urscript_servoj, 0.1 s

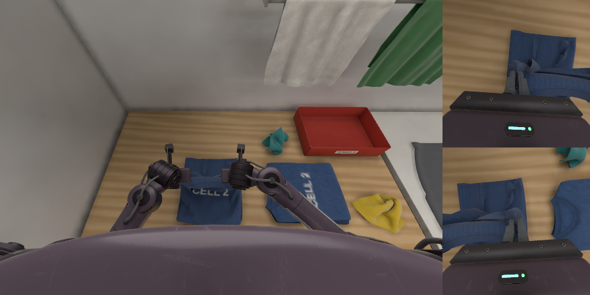R joints 3 24 -43 115 -31 -84 -101, 388 -55 178, 37 0 -93, 0 -100 0, 6. L joints -21 19 -19 123 -4 -77 30, 390 160 176, 37 0 -93, 0 -100 0, 5. Torso joints 943. Base. Head 0 58. Camera 122 0 820, 53 0 -85, 0 -100 0
servoj([0.0437, 0.4176, -0.7428, 2.0071, -0.5481, -1.4642, -1.7655]) # right
rq_move(242) # right
servoj([-0.3621, 0.3335, -0.3235, 2.1415, -0.0679, -1.3366, 0.5284]) # left
rq_move(244) # left
set_torso([0.943])
set_base([0.000, 0.000, 0.0000])
set_head([0.0020, 1.0132])

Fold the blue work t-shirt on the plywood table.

servoj([0.0154, 0.3834, -0.6961, 2.0372, -0.5703, -1.5046, -1.7936]) # right
rq_move(239) # right
servoj([-0.3645, 0.3175, -0.3093, 2.1761, -0.0708, -1.3742, 0.5108]) # left
rq_move(255) # left
set_torso([0.931])
